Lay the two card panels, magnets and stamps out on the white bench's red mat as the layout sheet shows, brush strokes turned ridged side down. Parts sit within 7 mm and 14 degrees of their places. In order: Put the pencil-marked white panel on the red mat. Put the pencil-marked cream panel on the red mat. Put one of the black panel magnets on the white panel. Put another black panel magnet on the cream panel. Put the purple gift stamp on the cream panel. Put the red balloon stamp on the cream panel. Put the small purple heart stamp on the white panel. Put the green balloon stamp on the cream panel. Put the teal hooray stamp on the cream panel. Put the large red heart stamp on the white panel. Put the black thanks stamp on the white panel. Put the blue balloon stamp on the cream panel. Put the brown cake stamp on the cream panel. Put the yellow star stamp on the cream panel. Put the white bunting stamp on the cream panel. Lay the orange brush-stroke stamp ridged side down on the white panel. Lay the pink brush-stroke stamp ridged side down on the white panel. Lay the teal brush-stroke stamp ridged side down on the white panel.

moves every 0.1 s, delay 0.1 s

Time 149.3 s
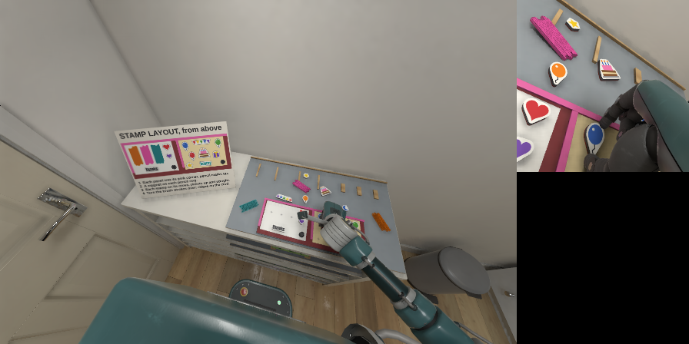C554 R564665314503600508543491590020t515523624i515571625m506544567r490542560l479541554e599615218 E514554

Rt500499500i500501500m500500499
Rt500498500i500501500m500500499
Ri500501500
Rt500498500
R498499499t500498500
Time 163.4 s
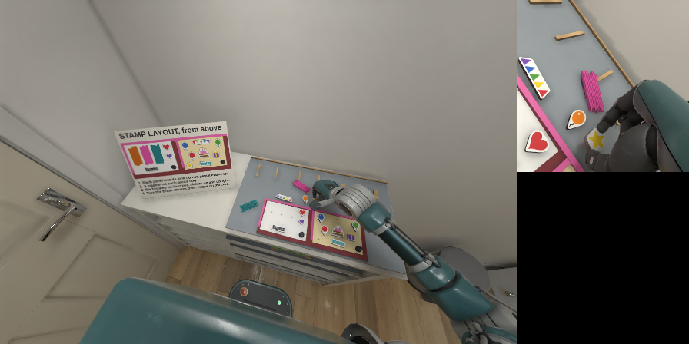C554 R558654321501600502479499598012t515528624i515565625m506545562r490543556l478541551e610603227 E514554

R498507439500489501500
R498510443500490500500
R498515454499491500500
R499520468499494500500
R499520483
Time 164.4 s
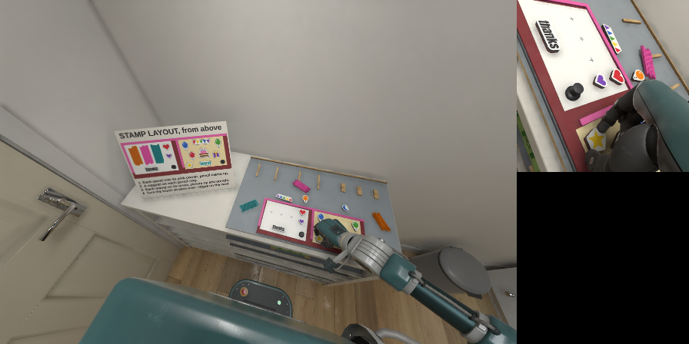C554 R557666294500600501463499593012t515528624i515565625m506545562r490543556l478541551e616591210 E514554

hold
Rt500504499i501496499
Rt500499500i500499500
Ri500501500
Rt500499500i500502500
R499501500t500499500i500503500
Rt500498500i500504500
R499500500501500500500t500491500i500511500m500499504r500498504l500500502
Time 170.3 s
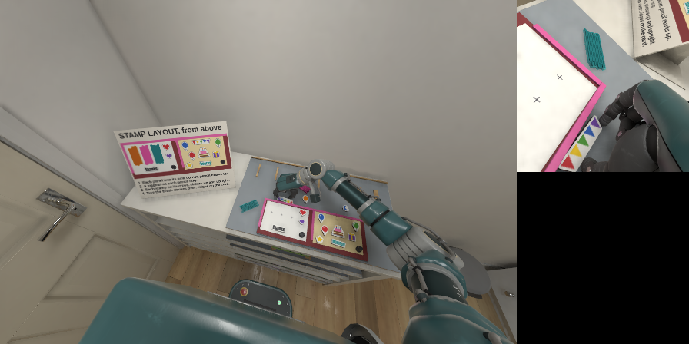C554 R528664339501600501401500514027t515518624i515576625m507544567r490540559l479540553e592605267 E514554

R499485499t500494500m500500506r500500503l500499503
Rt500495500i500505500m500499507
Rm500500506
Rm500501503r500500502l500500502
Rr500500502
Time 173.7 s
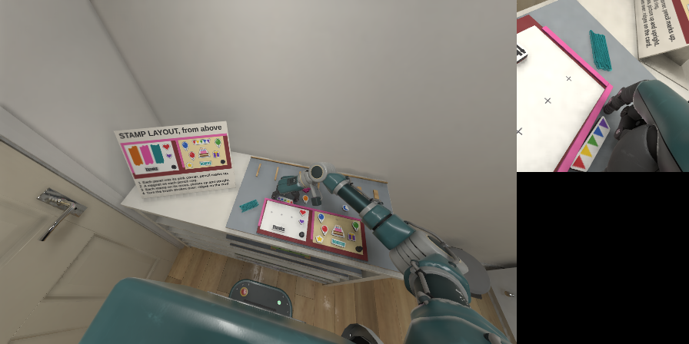C554 R529668337500600501401500514050t515502624i515590625m507544574r490540566l479539559e593607265 E514554

R499503498t500510500i500491500m500500497r500500497l500500498
R499502498t500511500i500490500l501500497
Rm500500497r500500497
Rt501510500i501492500m500500497r500500497l501501497
R499500499i501491500m500500497r500500497
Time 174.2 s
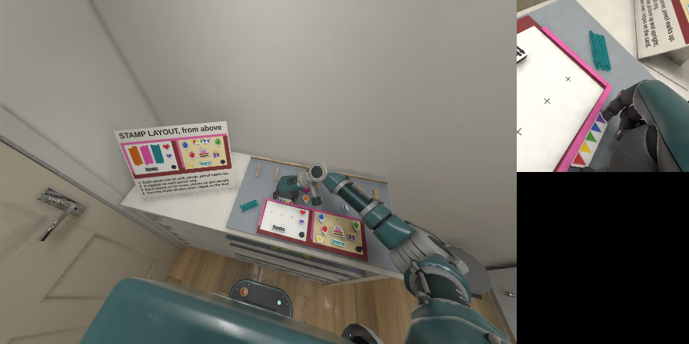C554 R529668337500600501401500514039t515509624i515583625m507544571r490540563l479539557e593607265 E514554

R499498498
R499492498t501509499m500500497r500500497l500500498
R499483498
R499482499
Rm500500497r500501498l500501498
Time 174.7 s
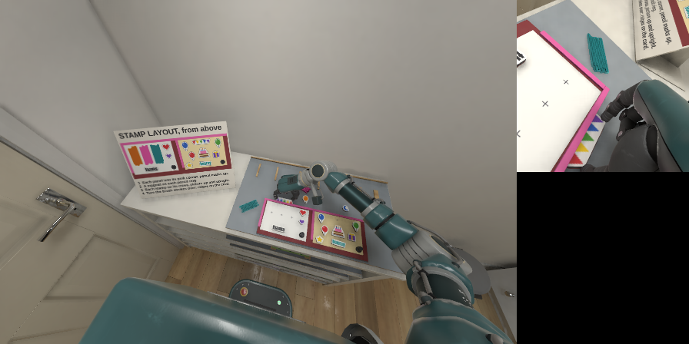C554 R529663336501600501401500514029t515516624i515576626m507544567r490540559l479540553e594605265 E514554

Rt500496501i500504500m500499508r500500504l501498504
Rt499493501i499508500m500499508l500499503
Rl500499503
R499499499r500500502l500500502
Rt500499500i500501500r500500502
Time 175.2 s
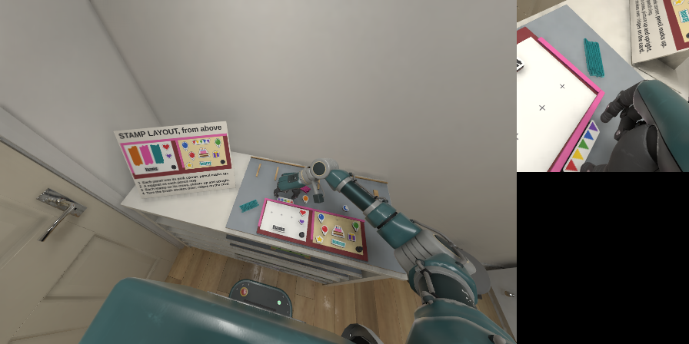C554 R529662336500600501401500514036t515512625i515582625m507543574r491540563l479539557e594605265 E514554

Rt500494500i500505500l500500502
Rt500489500i500511500r500500502l500500502
Rt500488500i500512500
Rr500500502
hold
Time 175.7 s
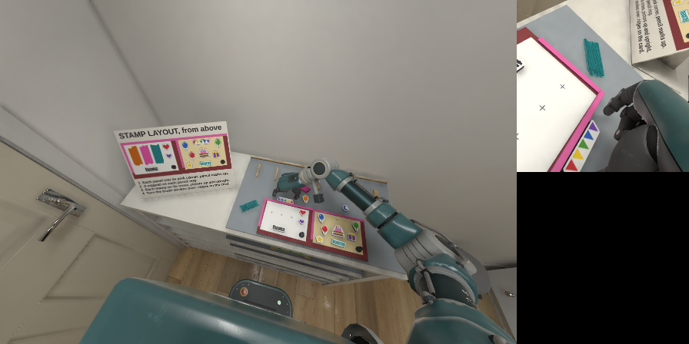C554 R529662336500600501401500514054t515500625i515595626m507543574r491540565l479539559e594605265 E514554

hold
hold
R499495498500503500500t500498500i500502500e505495499
R499491496500507500500
R500496495500508500500
R500505495500508500500
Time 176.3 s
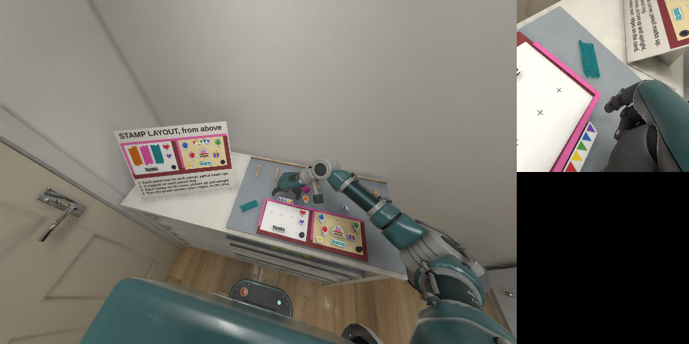C554 R529660335500600501402500521059t515497625i515597625m507543574r491540566l479539559e597603263 E514554

R499506497500505500500
R499502499
hold
hold
R499507499
R499513499
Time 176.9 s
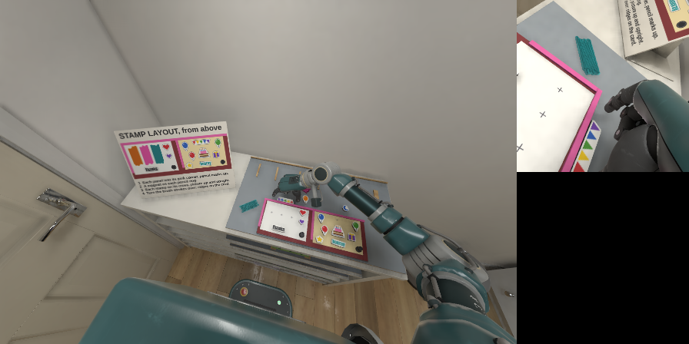C554 R529663335500600501403500525059t515496625i515597625m507543574r491540566l479539559e597605262 E514554

R499515499
R499511500
R499508499
R499505499500501499500
R499503499
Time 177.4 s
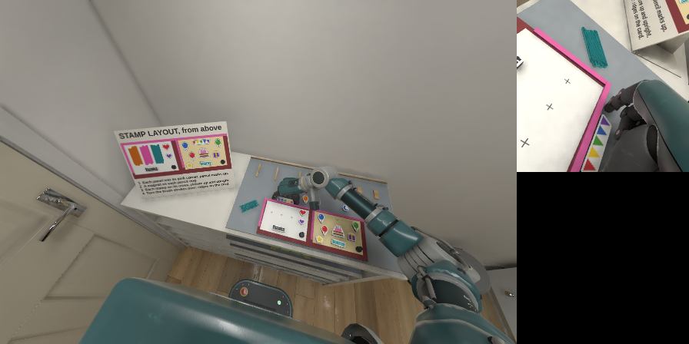C554 R529668335501600501403500526059t514496624i515597625m507543574r491540566l479539559e595606262 E514554

Rt501500500
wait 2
Rt501505500i500495500
Rt501511500i500489500
Rt501512500i500488500
Rt500504501i500496501
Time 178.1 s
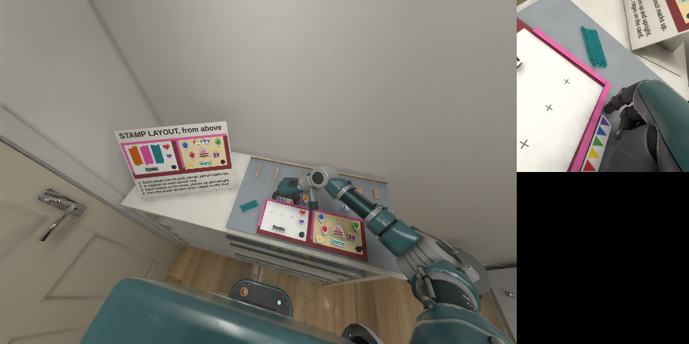C554 R529668335501600501403500526051t515501624i515592625m507543574r491540566l479539559e595607262 E514554

Rt500509501i501492501m500500499r500501498l500501499
R500502499t500511500i501489500m500500497r500500497l501500497
Rl501501497
Rm500500497r500500497
R500500498t501509500i501491500m500500497r499500497l500500498
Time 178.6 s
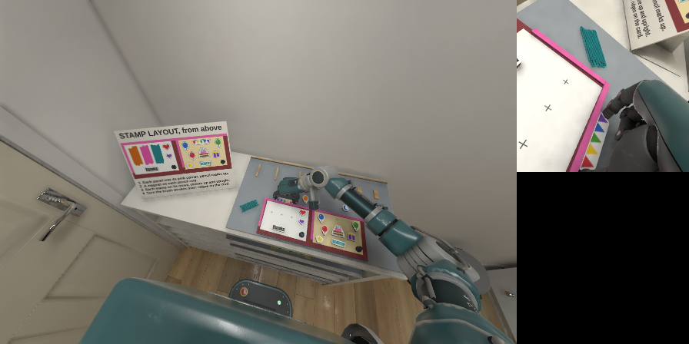C554 R529668335501600501403500526042t515507624i515586625m507543571r491540563l479540556e595606262 E514554

R500498498t501510500m500500497l500500498
R499492498i501490500m500500497r500500497l500500498
R499483499
R499482499m500500497r500501497l500501498
hold
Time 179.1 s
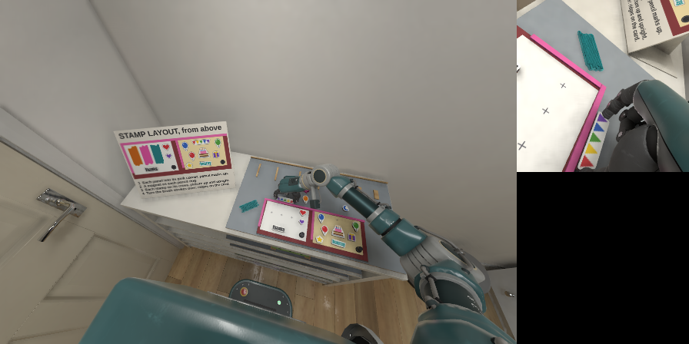C554 R530662335501600501403501526041t515508625i515585625m507543566r490541558l479540553e597605262 E514554

R499498499
Ri500491500m500501498r500501498l500501499
hold
R498504499
R498512499m500501499r500501499l500501499
R498515499
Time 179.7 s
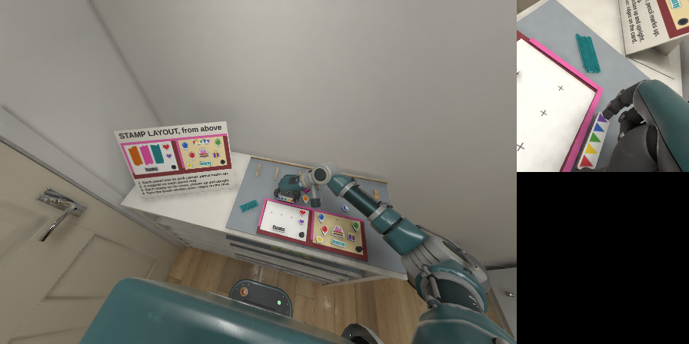C554 R529664335501600501404501526042t515508625i515585625m507544563r490542556l478542551e596605262 E514554

R499512500
R499508498
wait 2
Rt502507500i501493500
Rt500502500i500498500
Rt500499500i500501500
Rt500499500i500501500
Rt500498500i500502500
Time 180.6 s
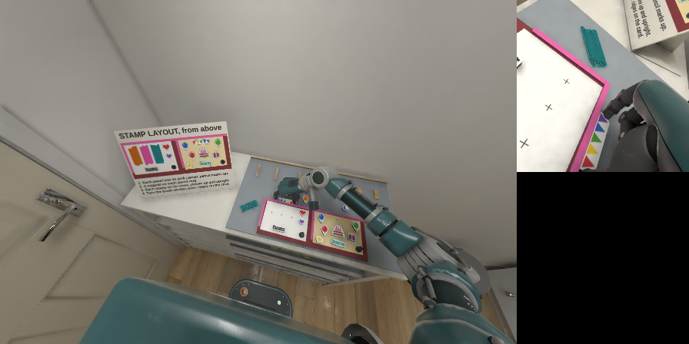C554 R529668335501600501403500526044t513507624i514587625m507545563r490542556l478542551e595607261 E514554

Rt500497500i500502500
Rt501494500i501506500m500499502r500499502l500499501
Rt501491500i501512500m500499506r500497503l501497503
Ri501513499r500499506l500499503
R498500500t501495500i501509499m500500506r500499504l501499505
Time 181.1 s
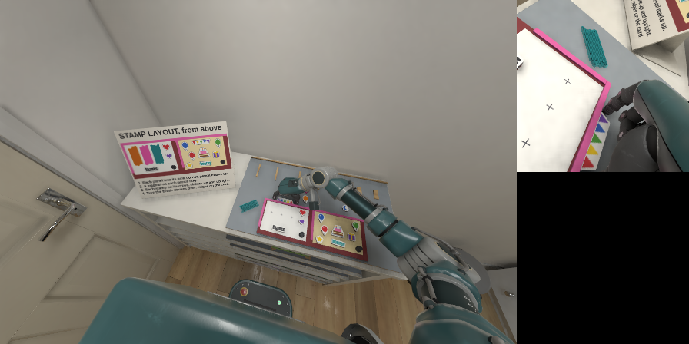C554 R529668335501600501403501526060t514497624i515600625m507544568r490540560l478540554e595607261 E514554

Ri500501500m500500506l501499504
R499497499i500497501r500501504l500499502
R499493499m500500503l500500502
R499485500r499501503l500500502
R499480500r500500502
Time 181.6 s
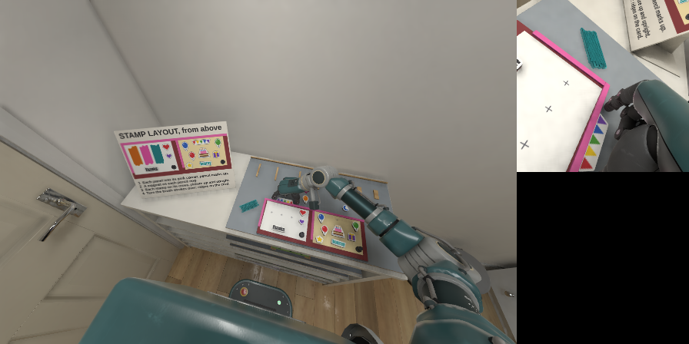C554 R529665335501600501403501526060t515496624i515598626m507544574r490541565l478539558e596606261 E514554

R499485499r500499501l500500501
R499494499l500500501
hold
hold
R498496501t500502500i500498500
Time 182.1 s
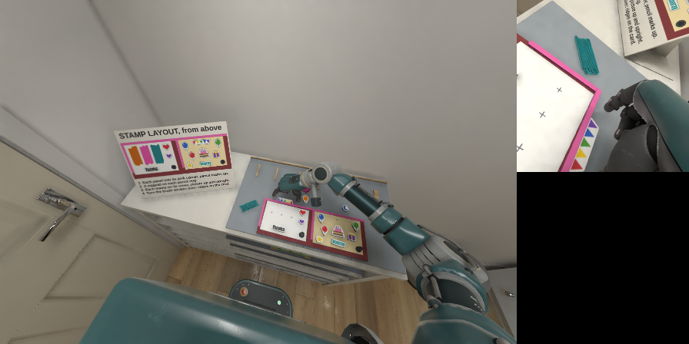C554 R530661335501600501404501526060t515496624i515598626m507544574r490540566l478539559e597604262 E514554

R499494502500499500500t500505500i500496500
R499499503t500504500i500496500
R499506503t500502500i500499500
R499506502t500506501i500494501m500500499r500500498l501500499
Rt500501500i500499500m499500500r499500500l501500500
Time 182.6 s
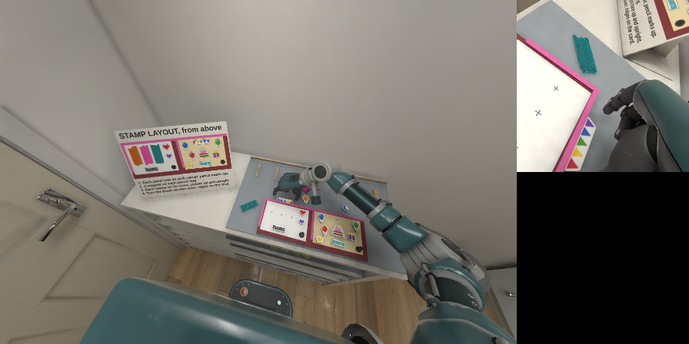C554 R530662336501600501403501525052t515501625i515593626m507544574r490540565l478539559e596605263 E514554

Rt500505500i500496500m500500499r500500499l501500499
Rt500506500i500495500m500500497r500500497l500500497
R498501499t500498499i500503499m500500501r500500501l500500501
R498506499t500495499i500504499
R498512499r500500502l500500502
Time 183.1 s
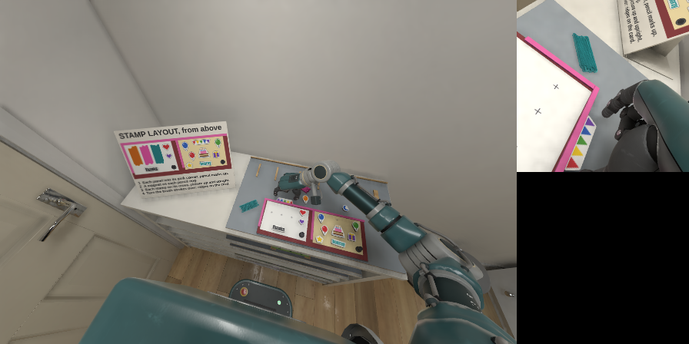C554 R529663336501600501403501525050t515503624i515592625m506544574r490540565l479539559e596605263 E514554

R499513499t500497500r500500501
R499511499
R499508499
R499506499
hold
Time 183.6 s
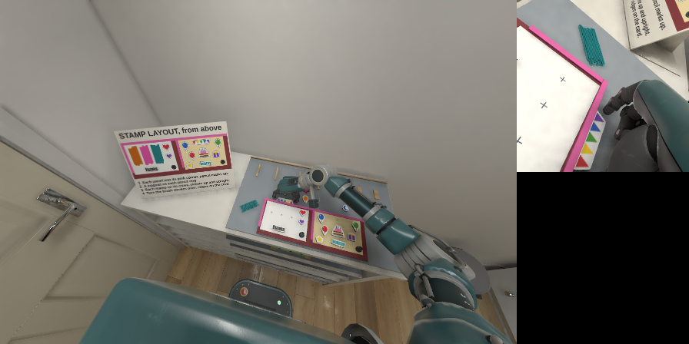C554 R529668337501600501403500525053t515500624i516593625m506544574r490540566l478539560e594607263 E514554

Ri499500500
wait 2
Rt500507500i500493500
Rt500512500i500487500
Rt500513500
Rt500506501i500494501m500500499r500500499
Rt501510500i501491500m500500497r500500497l500500497
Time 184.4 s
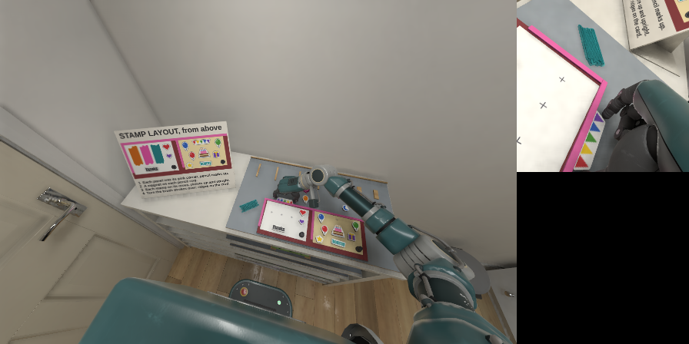C554 R529668337501600501403500525041t515508624i515584625m506544574r490540566l478539560e594607263 E514554

R499502499t501510500i501490500l501500497
R499501499m500500497r500500497
Rm500500497r500500497l501501498
R500500498m500500497l501501498
R500497498t500509499m500500497r500500497l500500498
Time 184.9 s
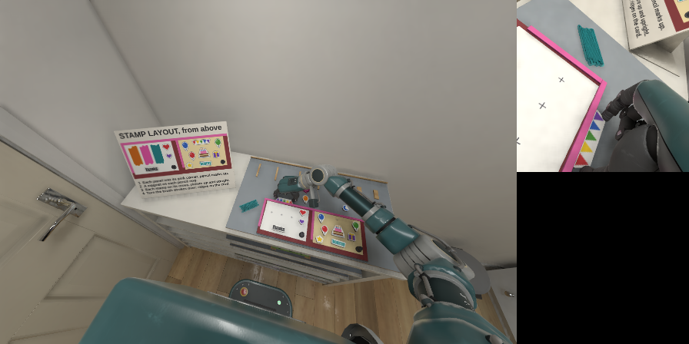C554 R529668337501600501403500525038t515510625i515583625m506544569r490540561l479540555e594607263 E514554

R499491499i501491499m500500497r500500497l500500498
R499483499
R499483499i501490499m500500497r500501497l500501498
R499490499t501509500i500491500m500500497l500501498
Rt500496501i499505501m500500506r500500506l500499504
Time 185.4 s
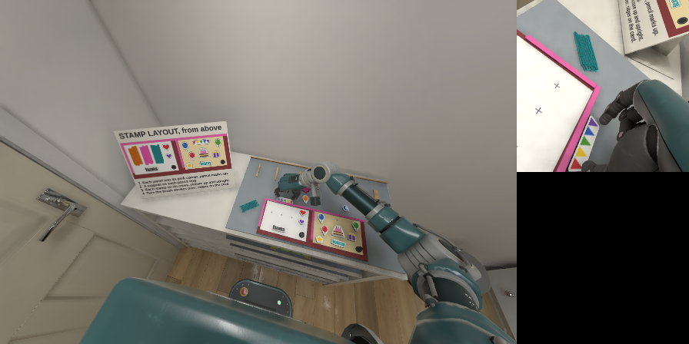C554 R530662336501600501403501525025t515519624i516573625m506544565r490541557l478541552e596605263 E514554

Ri499507501m500500506
Rt500495500m500500506r500500505
Rt500501500i500501500m500500505r500500502l500500502
Rt500496500i500504500r500500502l500500502
Rt500490500i500510500
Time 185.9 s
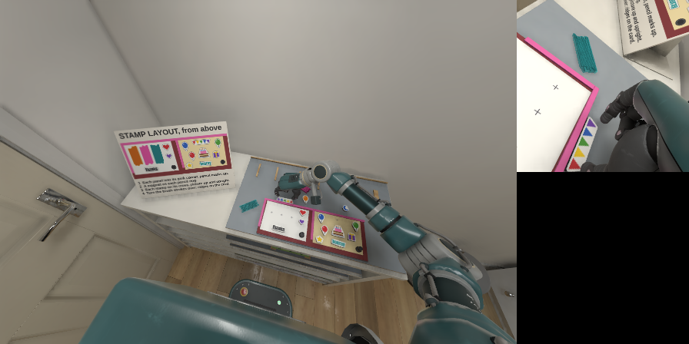C554 R530662336501600501403501525032t515515624i515579626m506544573r490540564l478539557e596605263 E514554

R499500499t500486500i500513500
Rl501500501
hold
hold
hold
